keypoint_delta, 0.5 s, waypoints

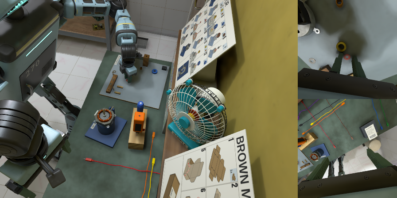R -191 519 154, 0 100 -1, -45 0 -89, 110. L -39 919 809, 0 100 0, 54 0 -84, 28. Base. Camera 943, 7 81 59, 100 -9 0

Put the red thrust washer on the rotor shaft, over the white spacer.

R499499500 L500502500 B500500500
